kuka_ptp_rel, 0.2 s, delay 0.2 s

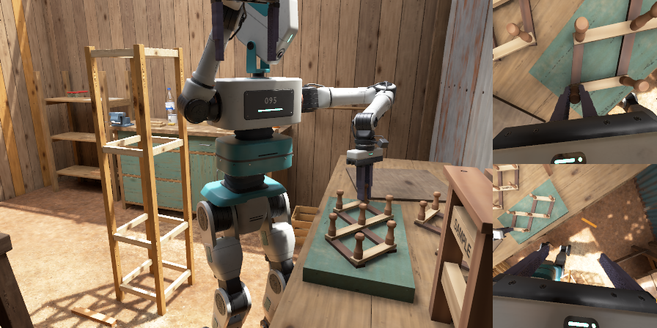R joints 164 -18 146 63 26 111 159, 406 -241 543, 0 0 -100, 0 -100 0, 128. L joints 100 65 -113 131 -101 74 67, 359 259 81, 9 0 -100, 0 -100 0, 22. Torso joints 369. Base. Camera 1126 -658 515, -83 48 -27, 50 87 -1

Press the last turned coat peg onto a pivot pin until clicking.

R: PTP_REL {A1 0.05, A2 -0.01, A3 -0.01, A4 0.11, A5 -0.01, A6 -0.05, A7 -0.05}
L: PTP_REL {A1 -0.01, A2 -0.04, A3 0.00, A4 0.05, A5 -0.04, A6 0.01, A7 0.10}
L: GRIP(37.1)
